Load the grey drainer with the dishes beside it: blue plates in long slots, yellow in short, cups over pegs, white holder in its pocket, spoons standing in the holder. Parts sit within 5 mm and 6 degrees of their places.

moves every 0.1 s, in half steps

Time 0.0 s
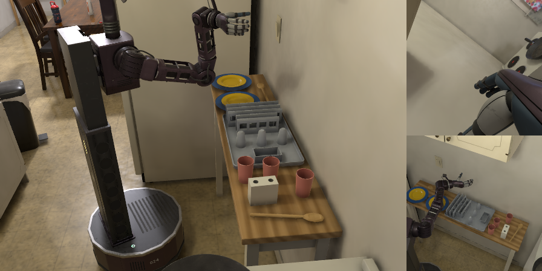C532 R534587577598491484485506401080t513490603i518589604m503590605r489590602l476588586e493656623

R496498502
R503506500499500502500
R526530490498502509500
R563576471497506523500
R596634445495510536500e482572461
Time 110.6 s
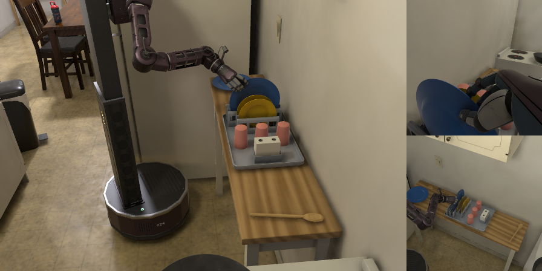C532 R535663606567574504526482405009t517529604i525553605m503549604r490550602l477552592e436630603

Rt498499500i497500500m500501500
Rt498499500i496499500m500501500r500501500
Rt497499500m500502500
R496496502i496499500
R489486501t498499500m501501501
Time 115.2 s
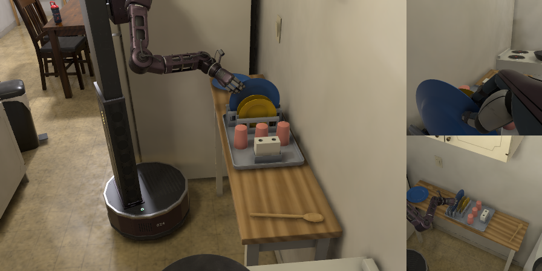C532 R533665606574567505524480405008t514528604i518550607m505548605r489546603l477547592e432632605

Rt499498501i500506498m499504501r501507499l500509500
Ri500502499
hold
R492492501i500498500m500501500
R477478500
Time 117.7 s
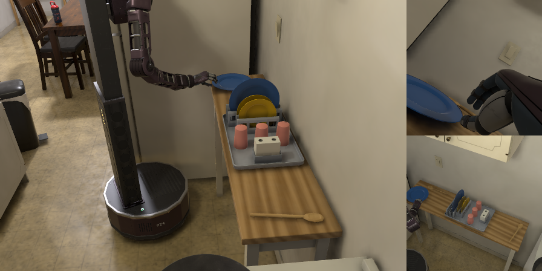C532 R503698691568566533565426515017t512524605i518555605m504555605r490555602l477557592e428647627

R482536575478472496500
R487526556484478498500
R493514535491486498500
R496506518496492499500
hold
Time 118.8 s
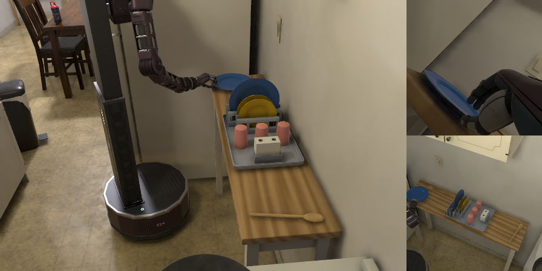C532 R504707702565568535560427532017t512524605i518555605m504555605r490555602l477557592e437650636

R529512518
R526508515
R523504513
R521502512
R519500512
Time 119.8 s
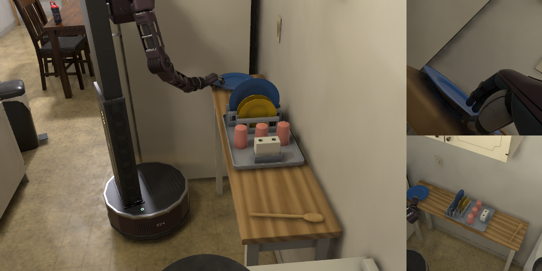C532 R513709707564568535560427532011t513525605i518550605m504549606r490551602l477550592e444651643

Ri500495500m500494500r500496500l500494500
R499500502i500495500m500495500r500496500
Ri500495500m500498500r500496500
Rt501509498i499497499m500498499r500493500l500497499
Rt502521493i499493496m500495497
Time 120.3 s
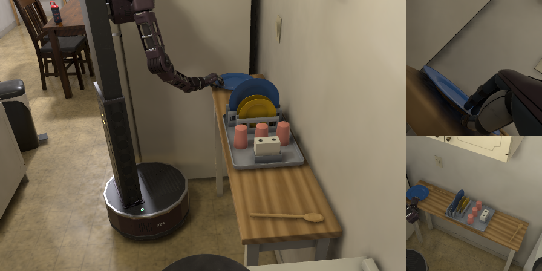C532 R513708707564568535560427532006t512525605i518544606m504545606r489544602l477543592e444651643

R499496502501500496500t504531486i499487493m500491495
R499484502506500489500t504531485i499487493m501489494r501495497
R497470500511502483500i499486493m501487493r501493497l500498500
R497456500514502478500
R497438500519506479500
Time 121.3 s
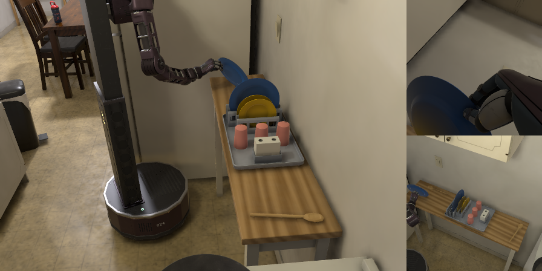C532 R514681701581542541546411500000t515534602i518545605m506542605r490539602l477540591e437650635

R516422411530528511500t500522489i498480490r501496498
R519428404531530512500
R519434401533532513500
R519438401532532515500m497489493
R520440399532532515500
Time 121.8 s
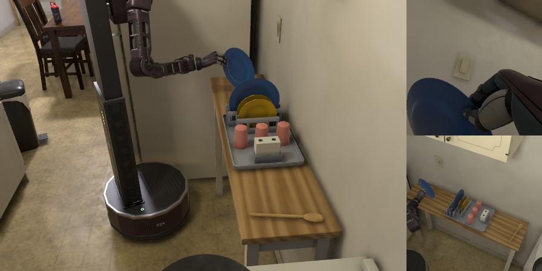C532 R519663677585543531552422465000t515534602i518545605m507542605r490538601l477540591e428645623

R521444398532532515500
R520446396535532514500
R520446396533534516500
R521446398532534515500t499522490i498480489m499490494
R521448398532534515500e509478469
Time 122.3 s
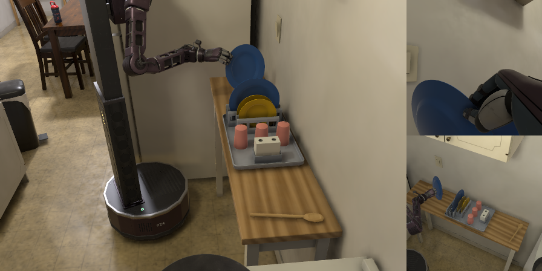C532 R524651653585548521549442435000t515534602i518545606m505542605r490538601l477540591e423640616

R521452398532532515500e517474465
R523456396532532515500m501493496e523474464
R521462398532532515500e525476468
R522468400532532515500t498523489m502494497e528476471
R518476418527526514500e524480478
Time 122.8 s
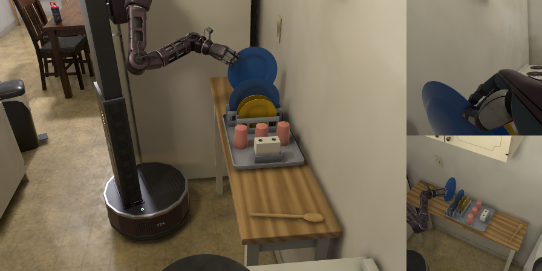C532 R530640624583555512532472410000t514533603i518545605m502540604r490537601l477540591e428634607

R512484439520520510500e519486485
R507490462511514506500e512492491
R504494482
R501496496502504501500
hold
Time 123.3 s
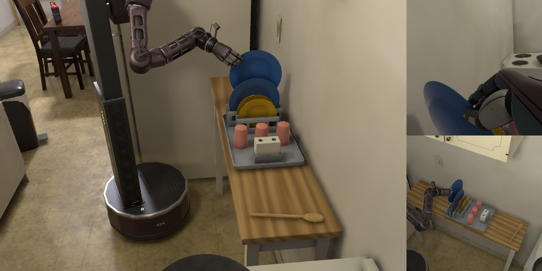C532 R532638614580559509523483404000t514532603i518544605m503541605r490537601l477540591e431632605

hold
R500498503500500497500t497524488m501493496r500499499
hold
hold
hold
hold
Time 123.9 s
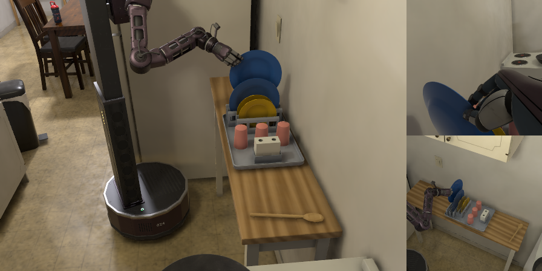C532 R532638614581558509523483404000t514532603i518544605m502540604r490538601l477540591e432632605

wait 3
R496504505502492501500
R494512505504486501500t496523488m502493495
R494526505503484502500
R498536503503488502500
R500544503502494504500e493500499
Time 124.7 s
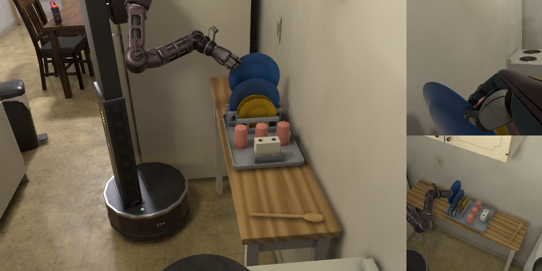C532 R531643615578560518532486406000t513532603i518544605m502541604r490538601l477540591e428631604

R502546501501498506500
R502548497498500506500
R505548494499500504500
R504548495500500503500
R501544498e499510512
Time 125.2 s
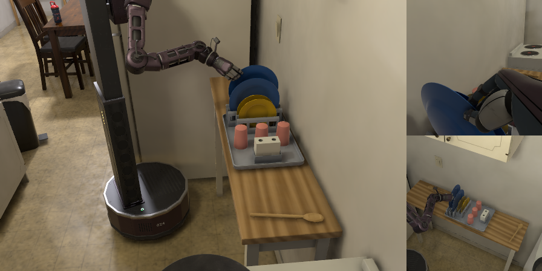C532 R532655614576563518534487407000t513532603i518544605m502541604r490538601l477540591e427633606

R500540500
R499534502
R499526502
R498522503
R499514502
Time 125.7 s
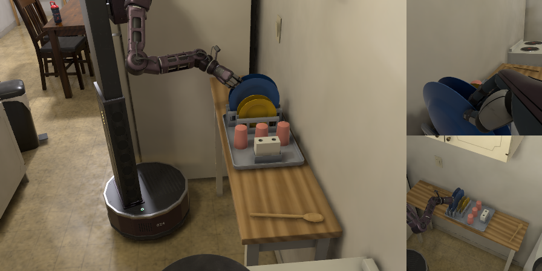C532 R532663613575563518533487407000t513532603i518544605m502541604r490538601l477540591e426636609

R500508503499500502500t498518492i499485492m502494496r500499500
R499500507t498506498i500495498m501498499r500499500
R500500510t500499500i501501500m500501500r500501500l500501500
R500500510t500497500i501503500m499503500r500503499l499503500
Rt500495500i500504500m499504500r500502499l499505500
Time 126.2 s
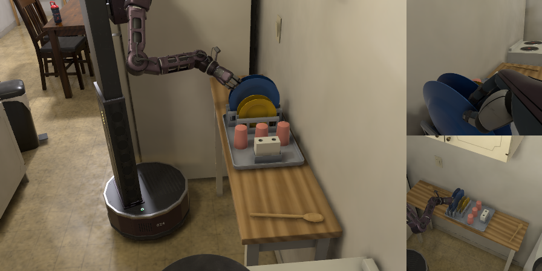C532 R532664614575564518533487407002t513531603i518547605m502543604r489540601l476541591e427636610

Rr500504500
Rt500499500l500503500
Rt500501500
R491492498m500500499
R475478496i500500499e478484483
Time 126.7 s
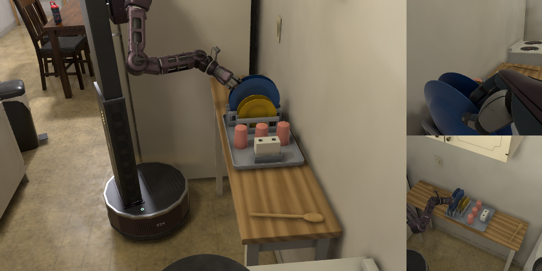C532 R532664615575564518533487407007t513528603i518551606m501546604r489543601l476545591e426636610

R458462492e461474475
R448448492e454466472
R449446493i500501500m500505500r500507501l500506500e455466473
R458450498t500499501m501505501l501507500e464470477
R474464500i500501501r500507501l501507500e477480484
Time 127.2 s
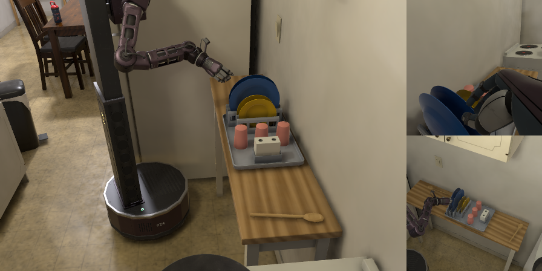C532 R520653612575564518533487407009t513528604i518551605m501550604r489548601l476550591e416629603

R489478501m501502501e489488491
R496490502m502501501
hold
hold
hold
Rt499499500i500502500
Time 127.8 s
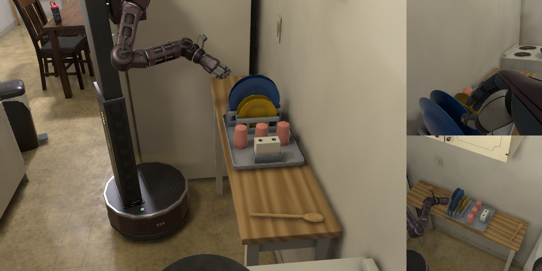C532 R518650612575564518533487407012t513527604i518552606m504552605r489552602l477553591e414627602

Rt499491502i499511502m500494495r500497498
Rt499478502i497524502m501485480r501485486l503490495
Rt500468500i496531499m501485467r502480470l506479481
Rt500471497i496525496m501492468r503486463l505481469
Rm501499478r501497470l502491466
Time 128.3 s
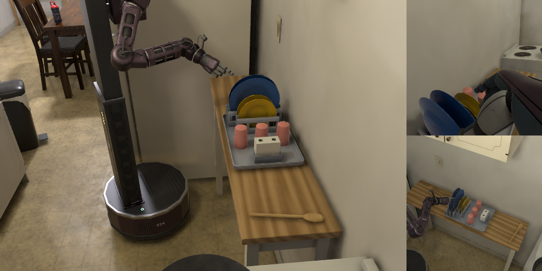C532 R518650612575564518533487407049t512498605i514583606m505535573r492532573l482533573e414627602

Rt500492498i499506498r500503486l500499478
Rr500501495
Rr500500497
R500506510497496500500t501511501i500488501
R496516522492492504500
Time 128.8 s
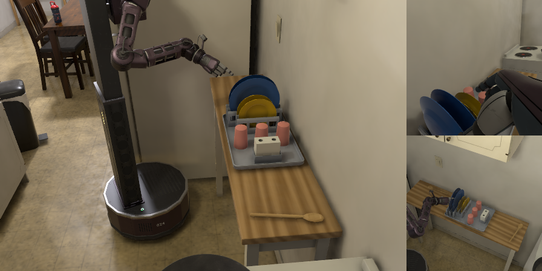C532 R518651613575564519535486407050t513496605i513581605m505536563r492534556l482532551e414627603

R490534543485482509500t500514500i500487500
R485548562480474512500t500511500i500488500e500500500
R479564575476468517500t500513500i500487500e506500499
R478570584472462519500t500514500i500487500e512504501
R478574587471460521500t500509499i500493499m500500499r500500499l500500499e518508504
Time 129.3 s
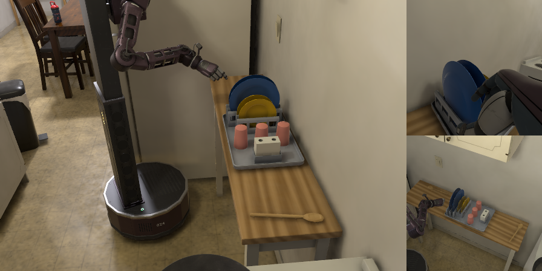C532 R513665630560577522559475423021t513515605i513562605m505536563r492534556l482532551e415629603

R477574591471460521500t500501500i500497500e525514507
R478572587472462519500t500501500i500498500e528516509
R479568582474464518500e530518513
R482556569478470516500t501515497i502486497m500500498r500501499l500501499e529516512
R488540551484478511500t500502500i500500501m500501500r500500501l500500501
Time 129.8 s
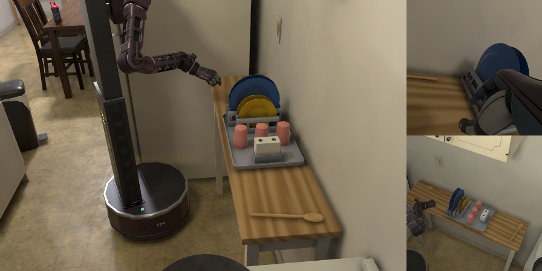C532 R507682649542589518582471450009t513523603i514553604m506536561r492534554l482533549e421633607

R494524531489486507500t500508499i500494499m500501500r499500500l501500500
R496512515t499495501i499507501m500500501r500500501l501500501
R498504506
hold
R500500503
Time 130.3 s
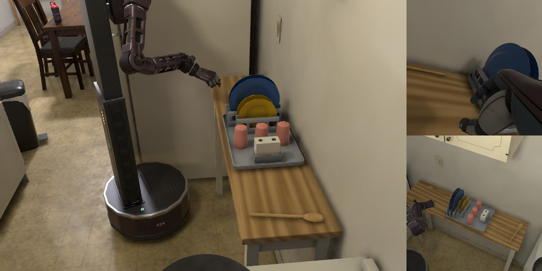C532 R507685651539590517585472455016t512520604i513560605m506536562r492534556l483533550e423635608

hold
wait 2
B501499501
B509496510
B523491525
R506502502499498502500 B538485541
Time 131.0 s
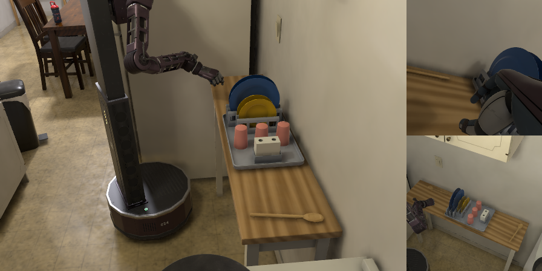C532 R513684656539590519586471458016t512519604i513560605m506536562r492534556l483533550e429635609

B545482550
B546482550
B536486540
B521491523
hold
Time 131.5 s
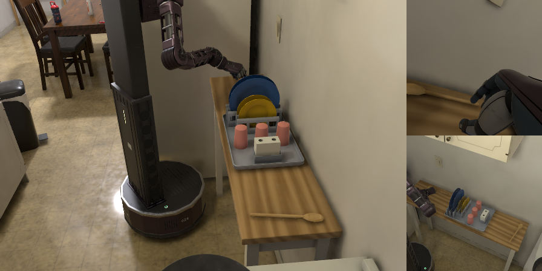C532 R538685674535591524592472471016t512519604i513560605m506536562r492534556l483533550e462634616

hold
R491496498
hold
hold
hold
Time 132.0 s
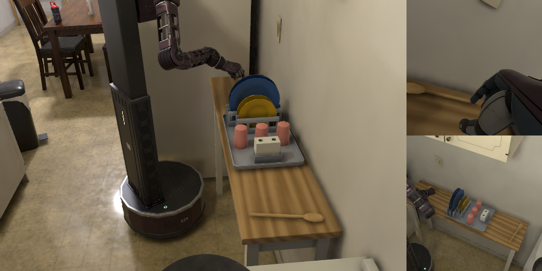C532 R536685673535590524591472471016t512519604i513560605m506536562r492534556l483533550e461634616

hold
hold
hold
hold
R517508511496496505500
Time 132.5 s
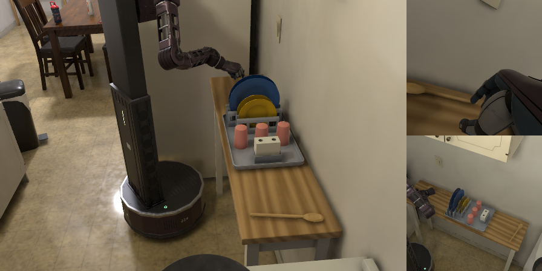C532 R536685673535591524592472471016t512519604i513560605m506536562r492534556l483533550e461634616

R538518519490490510500
R562530531485484516500
R580538537481480521500
R592544544479476524500
R594544545476474524500
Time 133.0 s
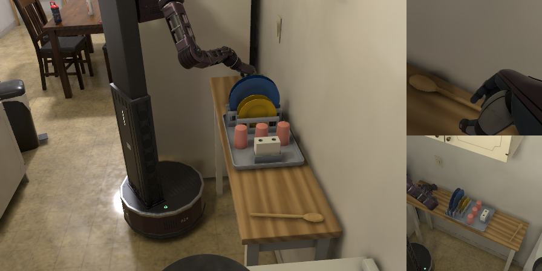C532 R553694681517598514598484490016t512519604i513560605m506536562r492534556l483533550e481636624

R591542546476474524500
R586540542478476521500
R567528534485482516500
R544518522489488511500
R521510512494494508500
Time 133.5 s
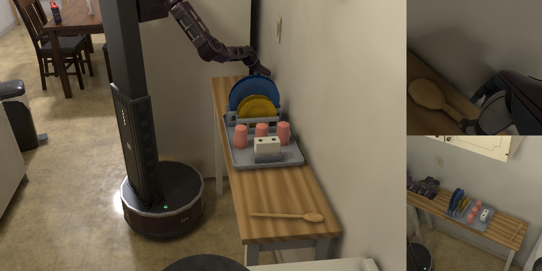C532 R570702689501600500600499507016t512519604i513560605m506536562r492534556l483533550e501635640

R508504506
hold
hold
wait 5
R496510499t501502500i500499500e503498500
R494520498t501507499i501495499m500500498r500500498l500500498
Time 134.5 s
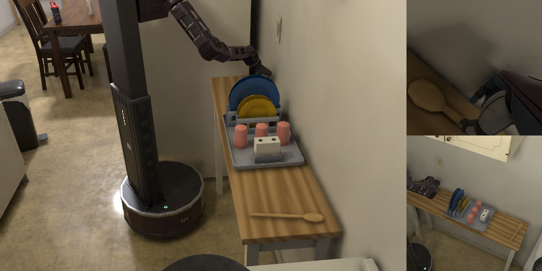C532 R570703689500600500600500507016t513520604i513560605m506536562r492534556l483533550e502635642

R494528498t500501500i500499500m499500500r499500500l499500500
R494528501t500505499i500496499m500500499r500500499l500500499
R496526502t499499500i499501500m500500501r500500501l500500501
R498522503t500504500i500497500m500500499r500500499l501500499
R499514502t500502501i500498501m500500501r500500501l500500501
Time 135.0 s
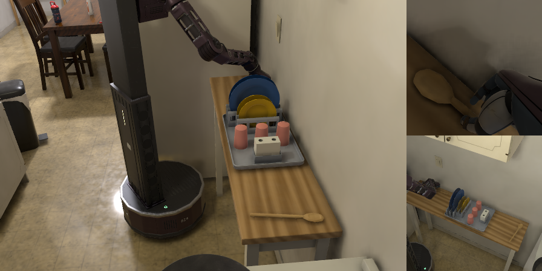C532 R569710689500600500600500507010t513524604i513557605m505536561r492534555l482533550e501637645

Ri500498501
Rt500503501i500497501
R497500500t500504500i500495500
Rt500505500i500494500
Rt500505500i501493500
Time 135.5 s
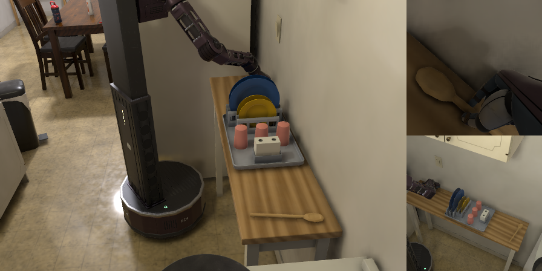C532 R569711689500600500600500507003t513528605i513552606m505536562r492534556l482533550e501637646

Rt500503500
Rt500504498i501494497r500500499l500500499
Rt500508497i501491496m500500498r500500497l501500498
R499488502m500500497
R499464502t501510497i501491498l501500498
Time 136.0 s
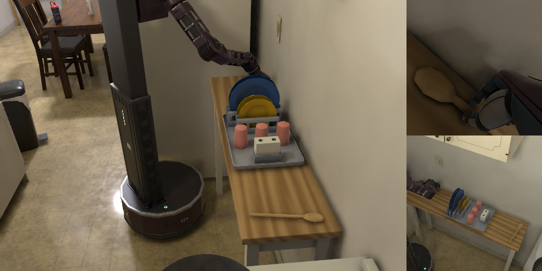C532 R569710689500600500600500507001t513530605i513550605m505536561r492534553l482533549e501637645

R498440496506500499500m500500497r500500498l500500498
R494426488517498501500r500500498l500500498
R489424481532496505500
R487424475543494506500m500500497r500500498l500500498
R485426471552494505500
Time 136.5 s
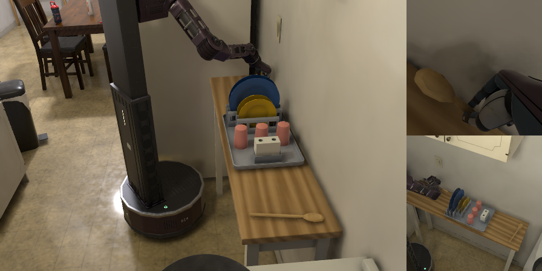C532 R568693686498598519600501509001t513530605i513550606m505537557r492534551l482533546e501629629

R485426471556496503500e492428413
R485426471556498500500m500501498r500501499l500501499e490424421
R485426471555502497500e487428432
R482426471555504495500e481436440
R481426472553508493500r500501499l500501499e478444450
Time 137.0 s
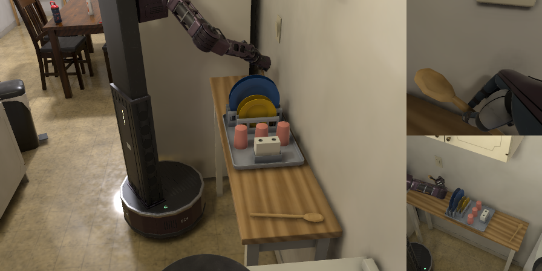C532 R564675680498579562599495509001t513530605i513550606m506538554r492534549l482534544e497612611

R481426472553510491500e474456459
R479426471553510491500e469466465
R482426471553514488500e461480469
R478424473553516488500e450496473
R478424473551520487500e438514479
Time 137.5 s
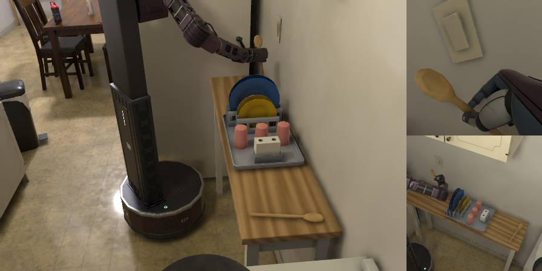C532 R561655673511544589599486495001t513530605i513550606m506538554r492535549l482535544e488606602

R478424473548522487500e425526485
R478422473547526486500e419536493
R478422473547528486500e416546503
R478420473545530484500
R480420474544532486500
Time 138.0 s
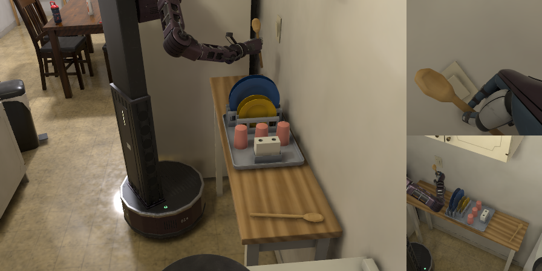C532 R557636667532507595594482470001t513530605i513550606m506538554r492535549l482535544e467615601

R480420477540532488500
R480422480536532490500
R482434484530528491500
R487452490522522494500
R494472495512512497500
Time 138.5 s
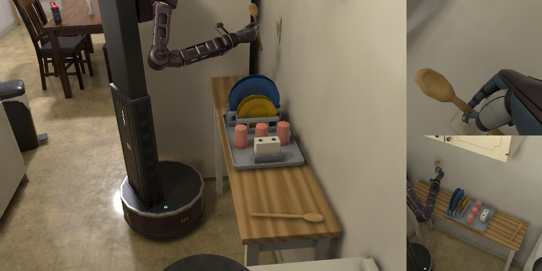C532 R552615660556475579580488440001t513530605i513550606m506538554r492535549l482535544e447636619

R498486499507506498500
R502494501
hold
hold
hold
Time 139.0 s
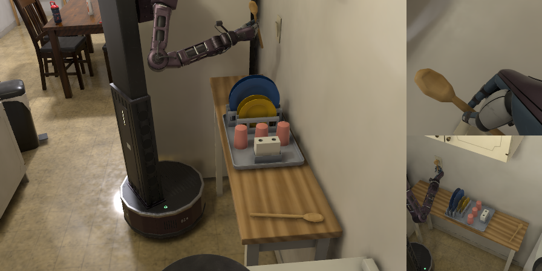C532 R552613659557472577578490438001t513530605i513550606m506538554r492535549l482535544e446640624

hold
hold
R501500506
hold
hold
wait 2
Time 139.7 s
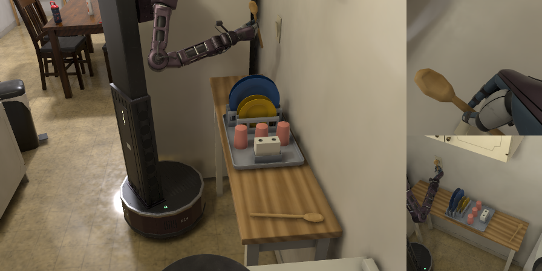C532 R552613660557472577578489438001t513530605i513550606m506538554r492535549l482535544e446640625

B499499500
B496495501
Rt502509498 B492489502
B488482504
B484475505
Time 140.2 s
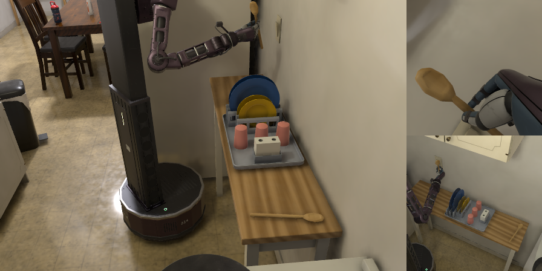C532 R552613655557472577578489439001t513530605i513550606m506538554r492535549l482535544e446640620

B480469506
B476464506
B473459507
B470455508
B467451509
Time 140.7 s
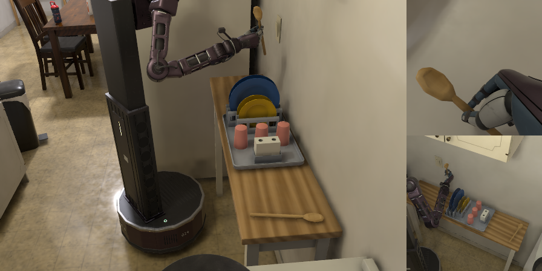C532 R554613634555472579580490441001t513530605i513550606m506538554r492535549l482535544e449640598

B464447510
B462443511
B460440512
B459438512
B458437512
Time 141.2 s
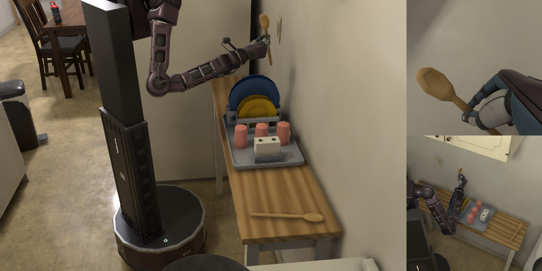C532 R557613603552472581582490444001t513530605i513550606m506538554r492535549l482535544e453640564

B457436512
B457436512
B458437511
B459437511
B460439511
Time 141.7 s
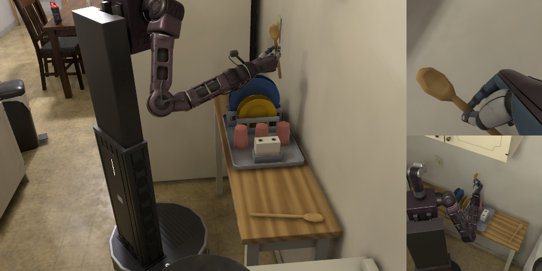C532 R561613569548472583584489447001t513530605i513550606m506538554r492535549l482535544e459640527

B461441512
B463445511
B465448510
B468452508
B471456508
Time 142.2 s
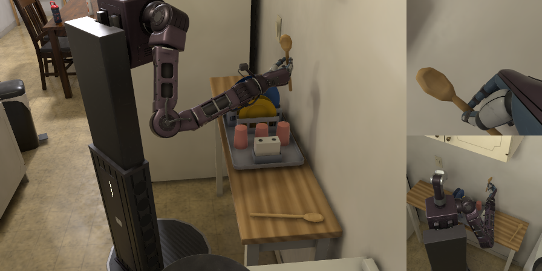C532 R565613542545472585586489450001t513530605i513550606m506538554r492535549l482535544e465640495

R502500504 B475462507
B478467507
B481473505
B485479504
B489485503
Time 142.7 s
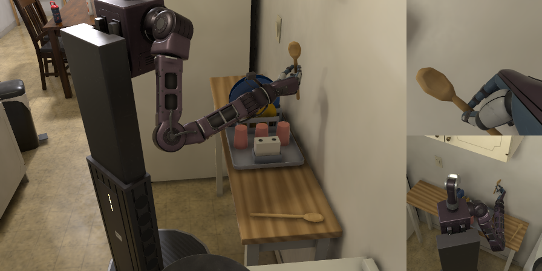C532 R568614527544472585587489452001t513530605i513550606m506538554r492535549l482535544e469640476

B494491502
hold
hold
hold
hold
